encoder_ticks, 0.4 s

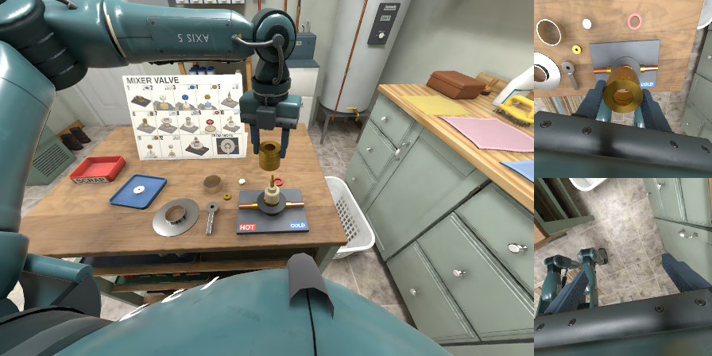R joints 28 103 -7 114 -70 104 -158, 311 -439 256, 0 0 -100, 0 -100 0, 110. L joints 114 24 -101 95 -68 88 64, 444 64 215, -1 0 -100, -7 -100 0, 52. Torso joints 340. Base. Head 10 46. Camera 109 13 470, 69 12 -72, 17 -99 0
2361,3224,1967,3345,1249,3228,254,110,3341,2319,902,3127,1273,3047,2780,52,340,0,0,2048,2158,2568

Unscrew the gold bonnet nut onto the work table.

2360,3224,1969,3344,1251,3230,254,110,3266,2320,850,3006,1218,3006,2639,42,339,0,0,2048,2158,2568
